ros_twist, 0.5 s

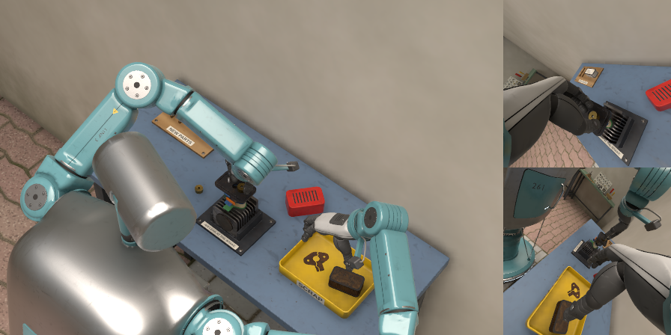R 439 -228 183, 0 1 -100, -1 100 1, 96, tips 15 -11 123, 21 104 124, 4 104 125. L 459 32 175, 1 -1 -100, -42 -91 0, 26, tips 15 -26 125, 21 -67 125, 4 -67 126. Base. Camera -411 -739 1680, 47 41 -78, 66 -75 1

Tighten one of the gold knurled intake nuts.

right_twist: {linear: {x: 0.000, y: 0.000, z: 0.000}, angular: {x: 0.00, y: 0.00, z: 0.00}}
right_gripper: {position: 0.096}
right_thumb: {thumb_x: 0.000, thumb_y: 0.000, thumb_z: 0.000}
right_index: {index_x: 0.000, index_y: 0.000, index_z: 0.000}
right_middle: {middle_x: 0.000, middle_y: 0.000, middle_z: 0.000}
left_twist: {linear: {x: -0.001, y: 0.004, z: -0.016}, angular: {x: -0.01, y: 0.01, z: 0.98}}
left_gripper: {position: 0.001}
left_thumb: {thumb_x: 0.000, thumb_y: -0.004, thumb_z: 0.000}
left_index: {index_x: 0.000, index_y: 0.016, index_z: 0.000}
left_middle: {middle_x: 0.000, middle_y: 0.020, middle_z: 0.000}
cmd_vel: {linear: {x: 0.000, y: 0.000}, angular: {z: 0.000}}
